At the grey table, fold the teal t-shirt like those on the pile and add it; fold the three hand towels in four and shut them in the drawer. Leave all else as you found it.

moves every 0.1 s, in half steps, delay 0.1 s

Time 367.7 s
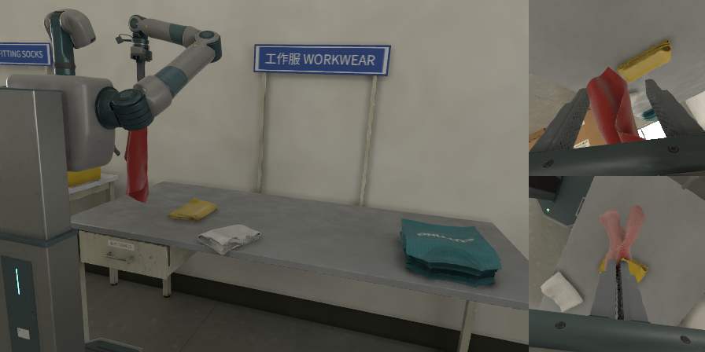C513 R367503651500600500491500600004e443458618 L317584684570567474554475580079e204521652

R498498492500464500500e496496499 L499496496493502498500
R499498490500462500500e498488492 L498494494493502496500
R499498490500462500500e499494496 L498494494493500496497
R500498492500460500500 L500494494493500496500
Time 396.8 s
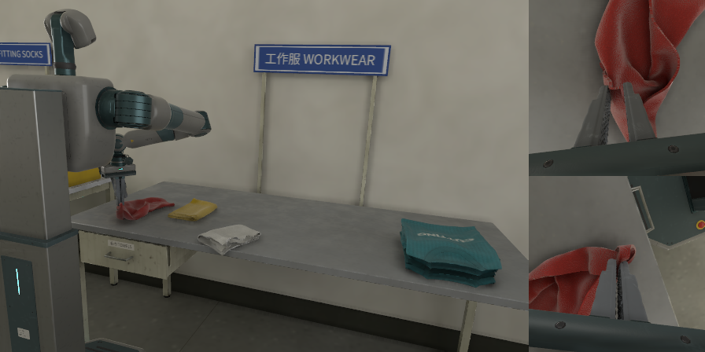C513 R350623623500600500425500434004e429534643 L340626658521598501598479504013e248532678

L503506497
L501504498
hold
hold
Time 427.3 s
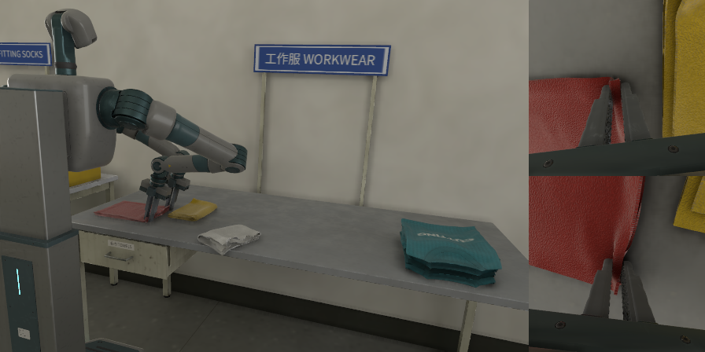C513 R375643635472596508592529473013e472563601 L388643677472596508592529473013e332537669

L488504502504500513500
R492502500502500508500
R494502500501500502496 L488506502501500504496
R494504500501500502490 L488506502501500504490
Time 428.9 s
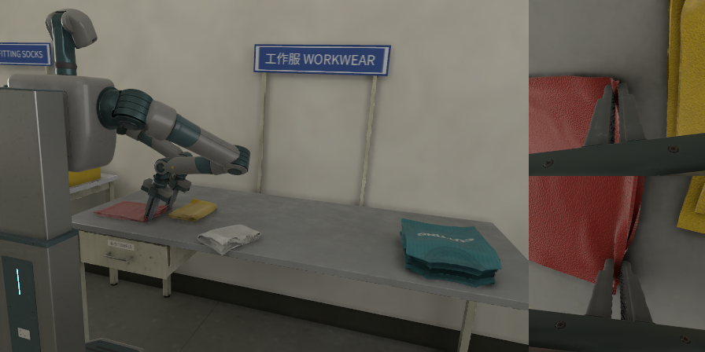C513 R374642636467594510590534474009e473562600 L386642678467594509590534474006e334536668

R484460501498500494500e488482531 L484460503498500494500
R482456503498500494500e485480534 L482454503498500494500
R478454503498500494500e480478539 L478452504498500494500
R476450503498500492500 L475450506498500492500
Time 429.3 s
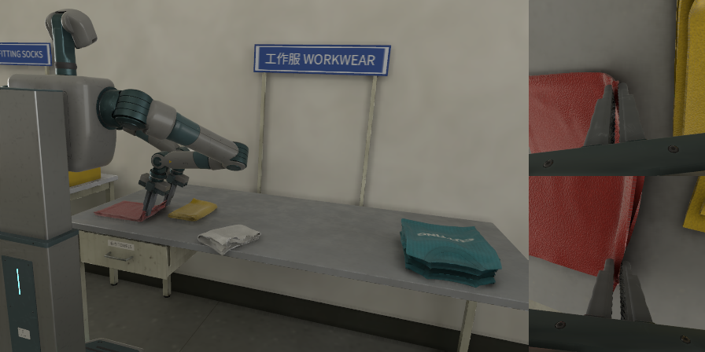C513 R372635637470595509591531474009e471559605 L384636678470595509591531473006e328530672

R473452506498500492500 L471452507498500492500
R467452508497500490500 L467452508498500492500
R463454509497500490500 L465454508497498490500
R459456508497500489500 L461456510497498489500
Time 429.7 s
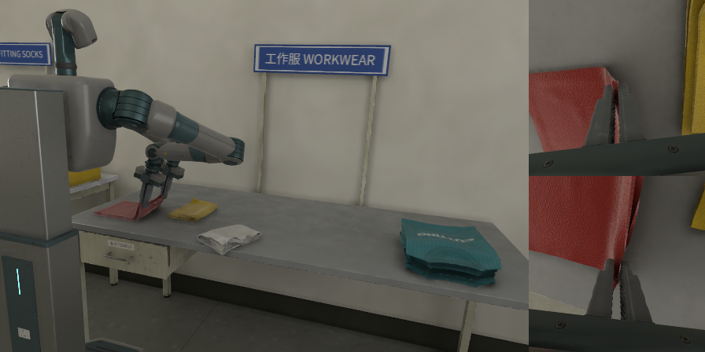C513 R368628638474596508592527473009e467557612 L380629679474596508592527473006e321525676

R453458510496500487500 L455458511496500487500
R447460512495500485500 L450460513495500485500
R439462514495500483500e411468579 L442460515495500483500
R436464517494500481500 L436464515492500481500
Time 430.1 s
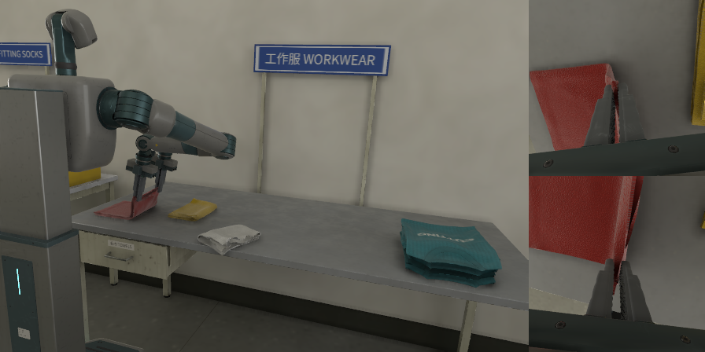C513 R360620640482598506594518473009e453552626 L372621682482598506594519473006e304518681

R432470518494500481500 L432470518492500481500
R430474519494500481500 L430476517494500479500
R430486517494500481500 L430486517494500479500
R432494516494500481500 L432494516494500479500
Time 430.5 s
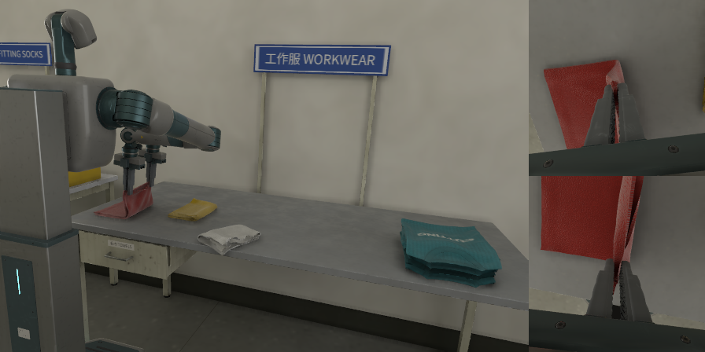C513 R348616643494600502596506472009e434547638 L360616685493600502596507472006e284516684

R432506516494500479500 L434506518494500479500
R434512518496500478500 L436514517493500477500e384520491
R436520517496500478500 L438520515493500477500e387524486
R438524517496500478500 L439524514493500477500e394528482
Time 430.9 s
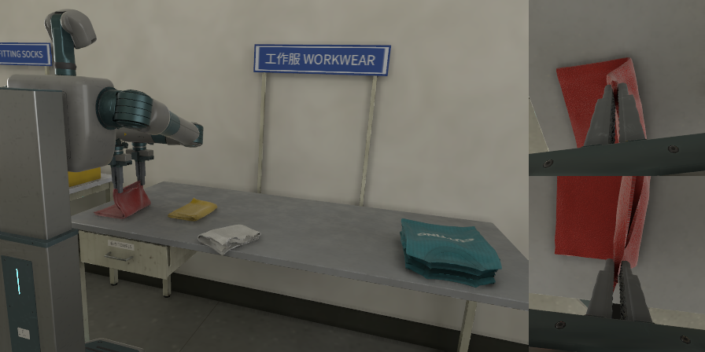C513 R337617647507600498596493472009e414546644 L349618688506600498596494472006e264518683

R443528513496500480500 L443526513494500479500
R447528512496500480500 L450528513494498479500
R455532509497500484500 L455530511494498481500
R459532510496500487500 L459534510495500483500
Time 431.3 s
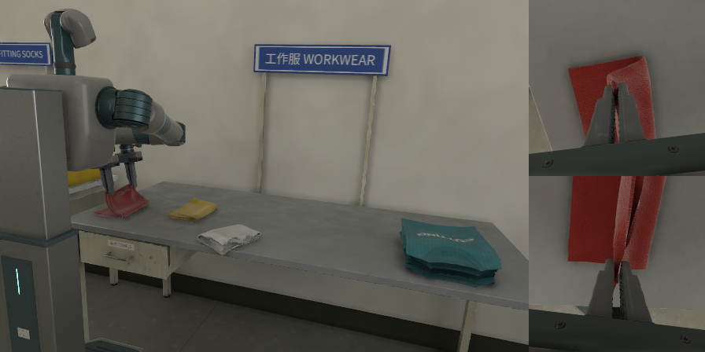C513 R327622650519598494594480473009e396547646 L339622691518598495594481473006e249524679

R465536508497500489500 L465536508496500487500
R469538507497500490500 L469536507498500488500
R473538506500500492500 L473536506498500488500
R475538506500500492500 L476536503498500488500
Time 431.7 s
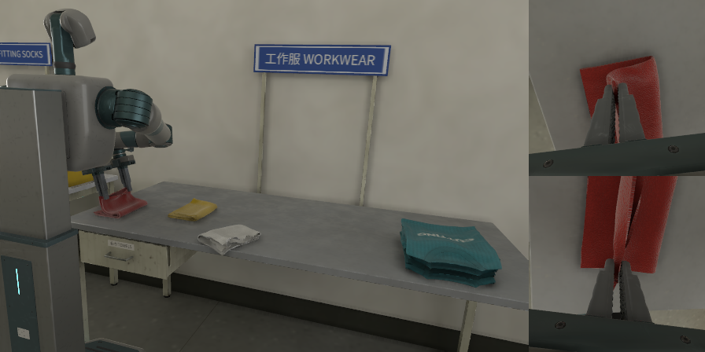C513 R321628651527596492592472473009e384550644 L333629693526596492592473473006e240529676

R478534504500500492500 L480534502497500490500
R482532503 L482532503498500492500
R486528502498500494500 L488528502498500492500
R490524501e471524486 L490524501e491514497
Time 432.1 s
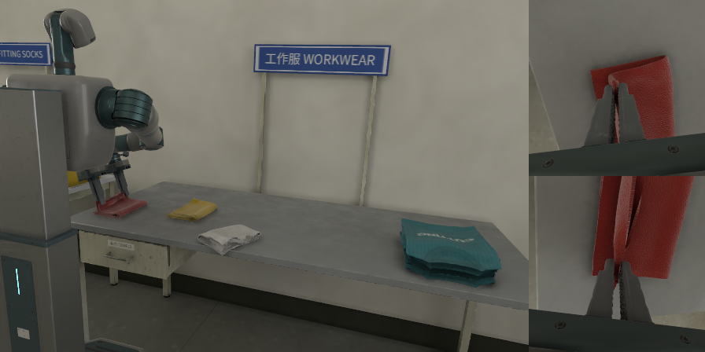C513 R317634652531595491591468473009e378552643 L329634693531595491591468473006e237533674

R494514500e480522489 Le497508497
hold
hold
hold
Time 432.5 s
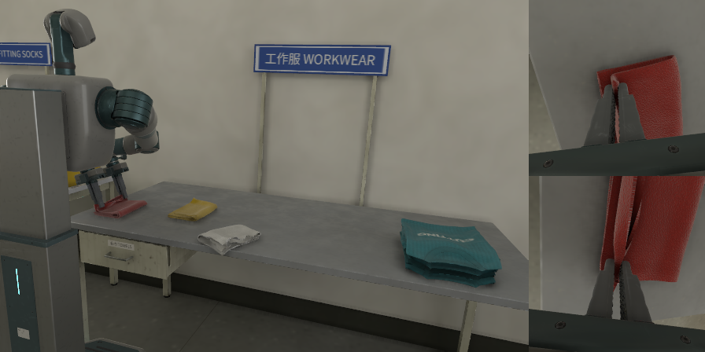C513 R315637653533594490590466474009e374555641 L328637694532594491590466473006e236534673

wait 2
R503500497 L503498497499500498500
R505500496 L505498496
L505498496
hold
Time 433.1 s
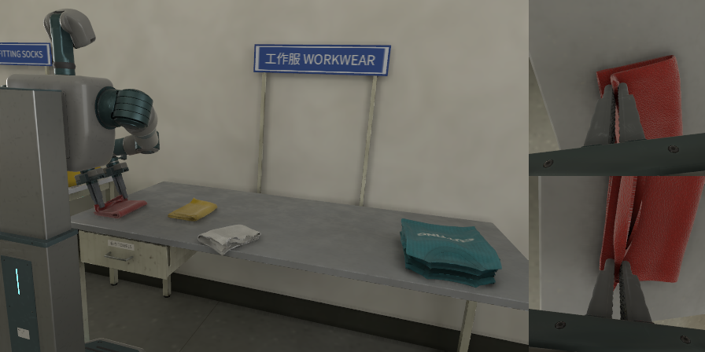C513 R316637653533594490590466474009e375555641 L328638694533594490590466474006e236534673

hold
hold
R496496499501500504510 L496496499502500506510
R488492502503500510526 L488494502503500511528
R478490504505500517500 L480490504505500517500
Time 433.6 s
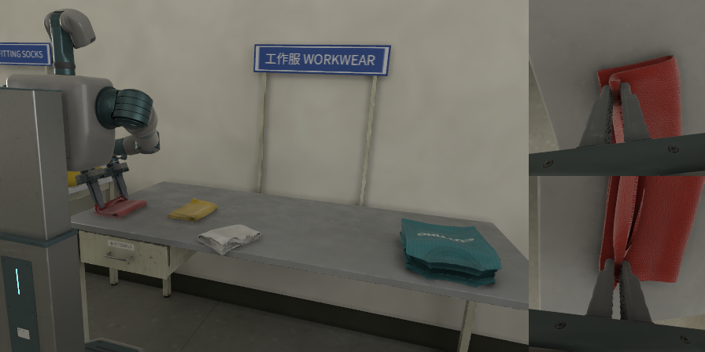C513 R315637653532594490591467474032e375555641 L328637694531594491591467473031e237534674

R473488506507500523503 L473488506507500523504
R467488508509500529500 L467488508508500527500
R463490509510500533504 L461488510509500531504
R461490510510500534500 L461488510510500534500
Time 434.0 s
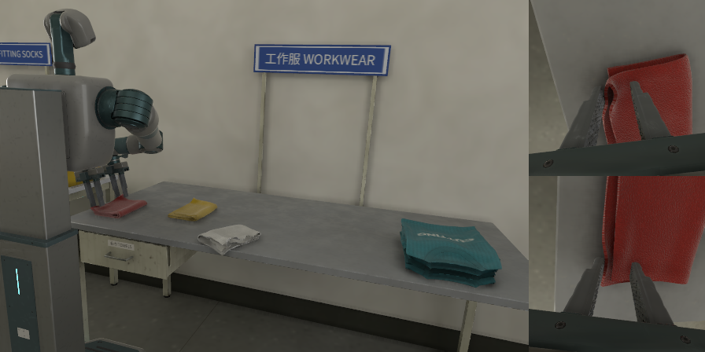C513 R310636654519598494594481473042e381555642 L323636695519598495594480472042e240529675

R463486509510500534500 L463486509511500536500e544466520
R469474507509500531500 L471474507509500531500
R478462504508500525503 L476462505508500525500
R486450502506500519500 L484448503506500521500
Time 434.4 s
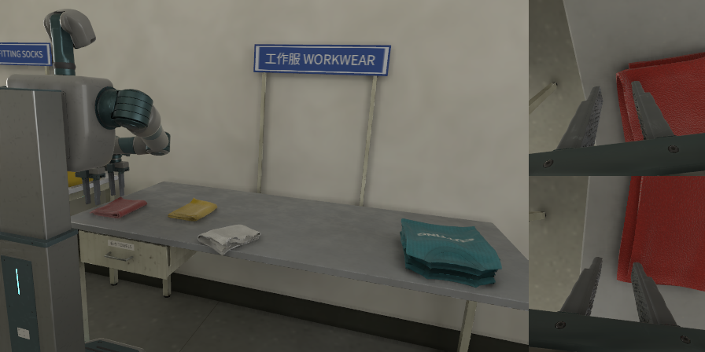C513 R304633656500600500596500472045e389556642 L317633697500600500596500472042e245524678

R488442502505500515500 L488440502505500517503
R492442500504500513500 L492442500504500513500
R496450499503500511500 L496450499503500510500
R499468498 L499466498
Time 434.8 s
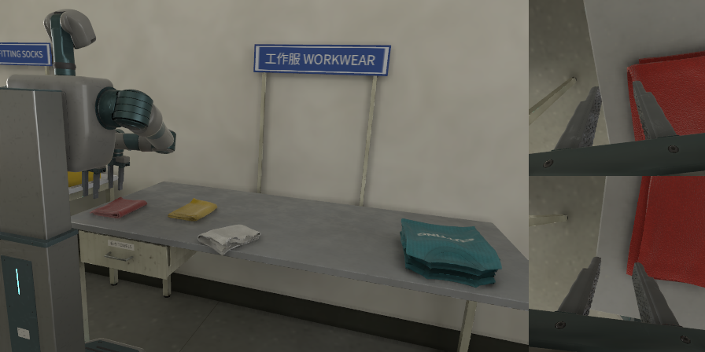C513 R302624657490599503596510472045e393553644 L315624698491600503596510472045e247517679

L501482498499500504500
R501494498
hold
hold
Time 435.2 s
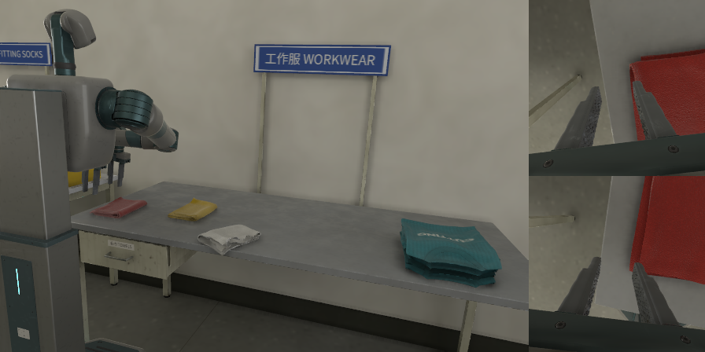C513 R302621657488599504595512472045e394553644 L315621698488599503595512472045e248516679

R501498498
B497499500
B487497500
B473495500
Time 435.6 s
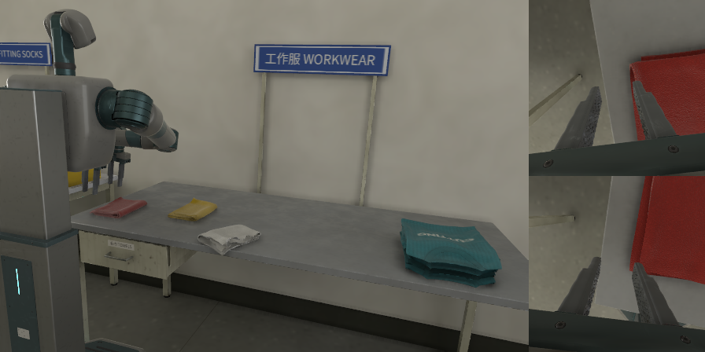C513 R302621657488599504595512472045e394553644 L315621698488599503595512472045e248516679

B460492500
B450489500
B443488499
B441488499
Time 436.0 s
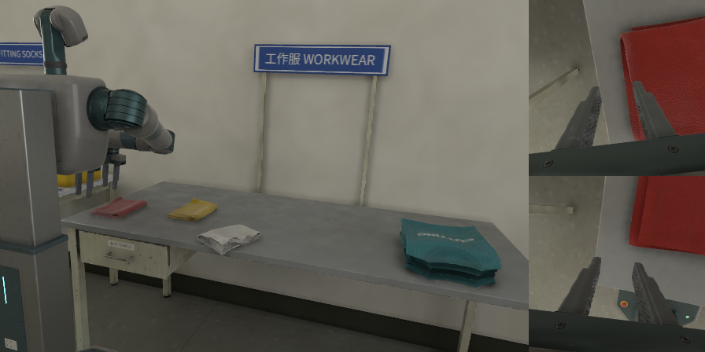C513 R300621637488599504595512472045e392553621 L313621678488599503595512472045e246516656

B442488500
B447489500
B454490499
B465492500
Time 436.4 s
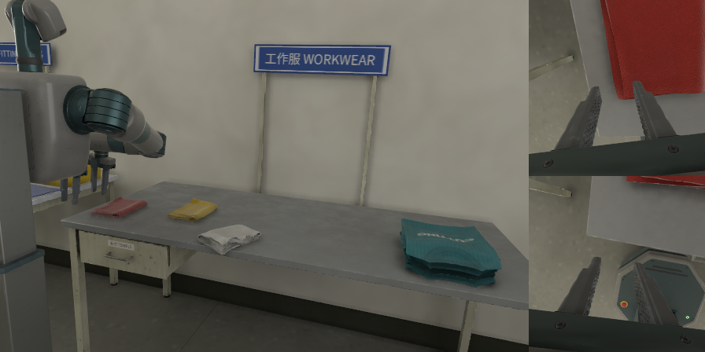C513 R298621612488599504595512472045e390553597 L311621653488599503595512472045e245516633

B478495500
hold
L501502504500500500500
L501502502
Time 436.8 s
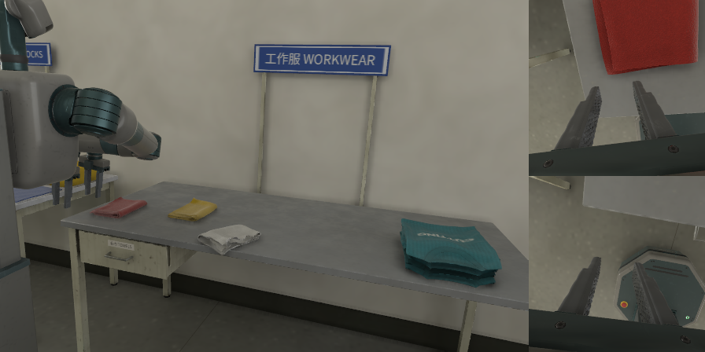C513 R298621604488599504595512472045e390553591 L311621645488599503595512472045e245517627

hold
hold
hold
hold
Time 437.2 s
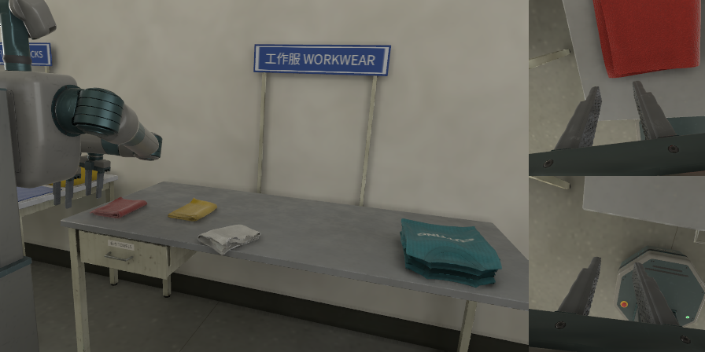C513 R298621605488599504595512472045e390553592 L311621645488599503595512472045e244516627

hold
hold
R505498496502496499500 L501498498
R510498491503490497500
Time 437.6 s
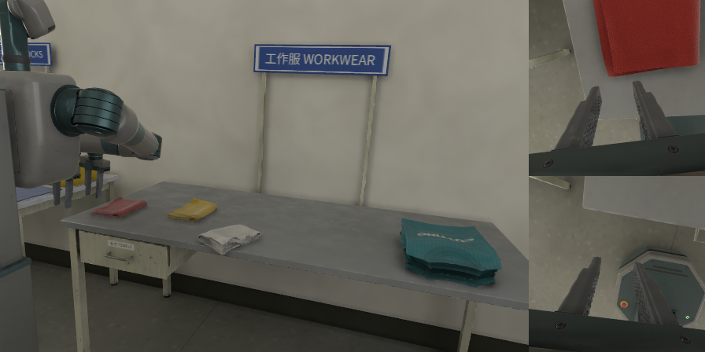C513 R298621605488599504595512472045e390553591 L311621646488599503595512472045e244516627

R515498487503486495500
R519498486503482495497
R523500487505478494500
R527500486506476492500
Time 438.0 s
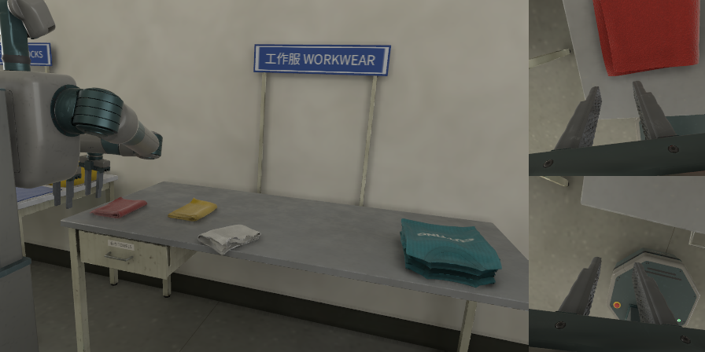C513 R300621603490599504597510479042e391552592 L311621645488599503595512472045e244516627

R528502483506472492500
R530502482505472490500
R534504481505468490500
R538506482507466489496
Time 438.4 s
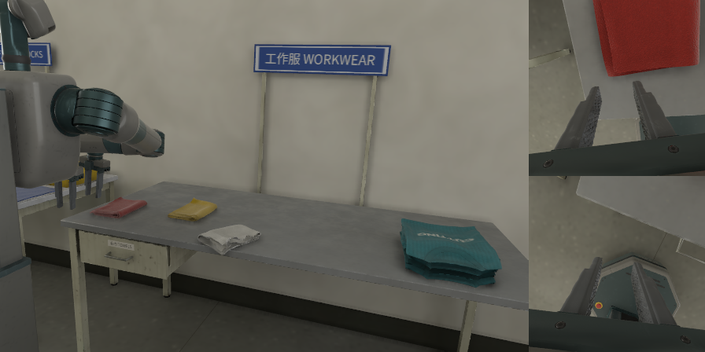C513 R305622601495600507600506497042e394549593 L311621645488599503595512472045e244516627

R542508481507464488500
R543510483507464488495
R544512480507462488500
R546514480509460487500
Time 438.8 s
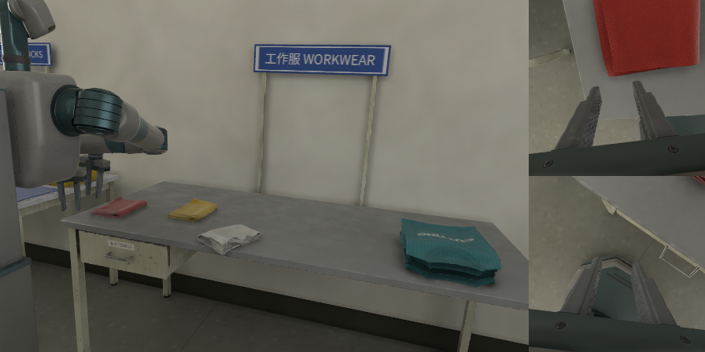C513 R312623598500599510598498518042e397547593 L311621645488599503595512472045e244516627

R549516481509458487497
R550518480509458487496
R550520480509458487500
R552522480509456487500
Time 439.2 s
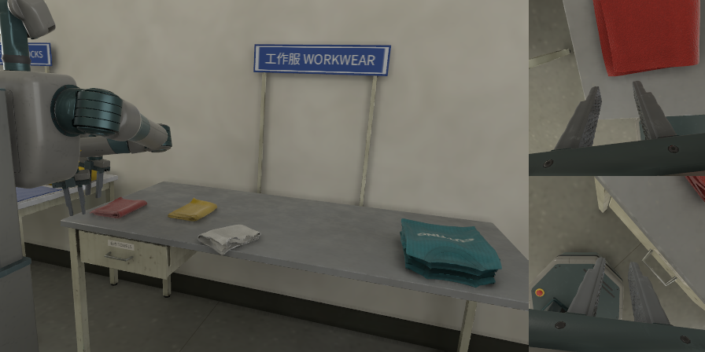C513 R320627595504599516590490542033e401544594 L311621645488599503595512472045e244516627

R552522480508456485500
R553524482508456485497
R555526481508458485500
R557530481508458485500e521488500
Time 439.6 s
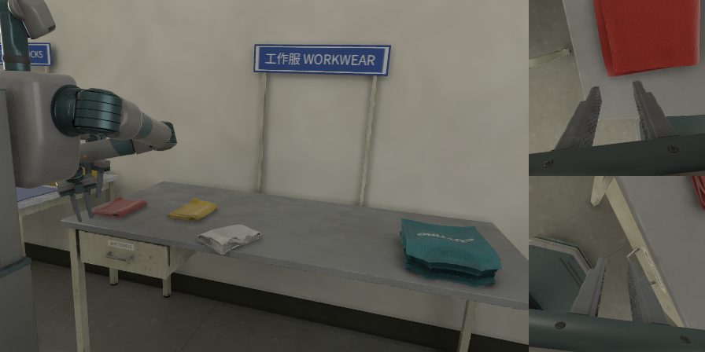C513 R328630593507597522577481560030e403543594 L311621645488599503595512472045e244516627

R563540479508460485500e520494498
R567548480509460483500e520498498
R569558479507462483500
R566562482507464483497
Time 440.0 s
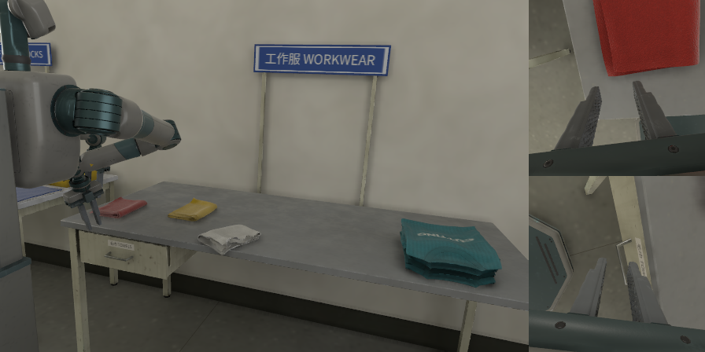C513 R340638589510595530556470577030e408542593 L311621645488599503595512472045e244516627

R559566486508466485500
R548566494508466485500
R535562498507470488500
R522558504505476490500
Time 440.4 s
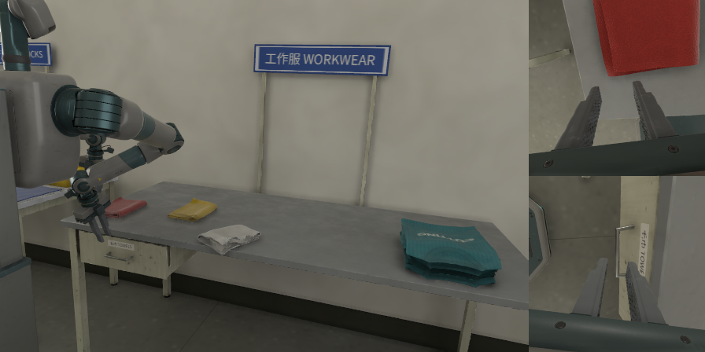C513 R349650588511592536536462585027e409547592 L311621645488599503595512472045e244516627

R513552509502486493500e505534488
R510550514e518544482
R509546516e521542481
R509540516
